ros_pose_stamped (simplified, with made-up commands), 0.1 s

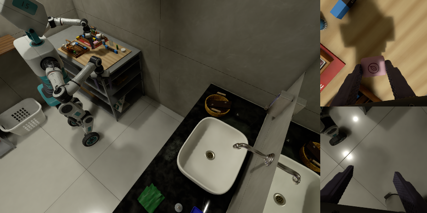R 278 -470 1033, 0 1 -100, 74 -67 0, 87. L 549 268 925, 1 0 -100, -48 -88 0, 50. Base. Camera -34 -1420 2007, 42 43 -80, 73 -68 1
right_pose: {position: {x: 0.2779, y: -0.4702, z: 1.0330}, orientation: {x: -0.915, y: -0.404, z: 0.000, w: 0.003}}
right_gripper: {position: 0.0865}
left_pose: {position: {x: 0.5493, y: 0.2684, z: 0.9250}, orientation: {x: 0.969, y: -0.245, z: 0.003, w: 0.002}}
left_gripper: {position: 0.0496}
base: {forward: 0.0000, left: 0.0000, turn_left: 0.000}

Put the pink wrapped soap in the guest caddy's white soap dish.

right_pose: {position: {x: 0.2779, y: -0.4703, z: 1.0331}, orientation: {x: -0.915, y: -0.404, z: 0.000, w: 0.002}}
left_pose: {position: {x: 0.5307, y: 0.3229, z: 0.9250}, orientation: {x: 0.947, y: -0.320, z: -0.001, w: 0.000}}
left_gripper: {position: 0.0481}
